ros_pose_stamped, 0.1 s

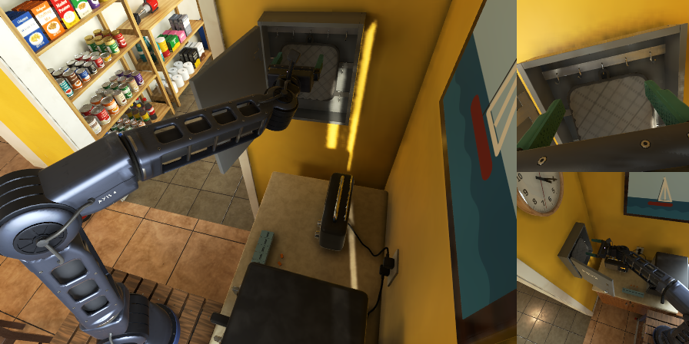R 839 -448 594, 100 -1 -1, -1 -100 1, 104. Camera 101 -623 1031, 57 28 -77, 31 -94 -12
pose: {position: {x: 0.8386, y: -0.4478, z: 0.5941}, orientation: {x: 0.711, y: -0.001, z: 0.703, w: 0.005}}
gripper: {position: 0.1042}

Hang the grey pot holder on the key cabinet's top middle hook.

pose: {position: {x: 0.8326, y: -0.4478, z: 0.5942}, orientation: {x: 0.712, y: -0.001, z: 0.702, w: 0.005}}
gripper: {position: 0.1100}
